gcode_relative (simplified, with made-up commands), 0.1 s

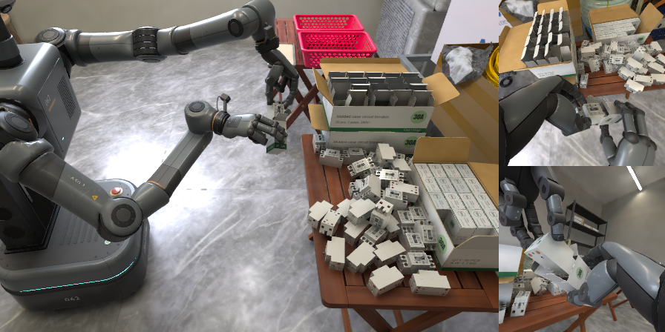R 690 -163 650, 80 -21 -56, 31 -65 69, 49, tips 20 10 124, 26 75 125, 6 77 125, -14 43 56. L 708 -86 716, -31 -41 -86, -92 -8 37, 26, tips 17 -28 123, 26 -70 125, 6 -70 124, -14 -43 57. Camera 508 -893 1216, 11 74 -66, 99 -15 0

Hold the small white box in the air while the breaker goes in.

T1 G91 G1 X0.0 Y0.0 Z0.0 A0.0 B0.0 C0.0 S34.7
T2 G91 G1 X0.4 Y-1.3 Z0.2 A0.0 B0.0 C0.0 S10.9
T2 M100 (thumb) 0.0 1.5 0.5
T2 M100 (index) 0.0 -1.0 0.0
